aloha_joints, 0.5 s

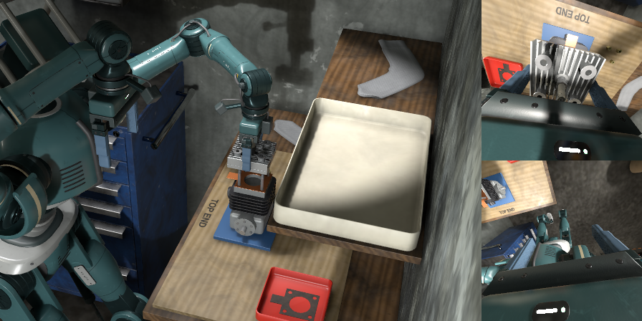R joints 164 32 -117 89 -31 110 -127, 311 -166 527, 0 0 -100, 0 -100 0, 110. L joints 117 49 -108 98 -72 90 47, 468 244 255, 0 -1 -100, -1 100 -1, 103. Torso joints 422. Base. Camera 799 -1071 1240, -21 77 -60, 96 29 3
[2.048, 0.854, -1.877, 1.707, -1.252, 1.579, 0.821, 0.94, 2.858, 0.562, -2.040, 1.551, -0.538, 1.923, -2.225, 1.00, 0.422, 0.000, 0.000, 0.000]

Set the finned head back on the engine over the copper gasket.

[2.025, 0.877, -1.891, 1.714, -1.289, 1.557, 0.801, 0.85, 2.859, 0.562, -2.040, 1.552, -0.537, 1.923, -2.225, 1.00, 0.422, 0.000, 0.000, 0.000]
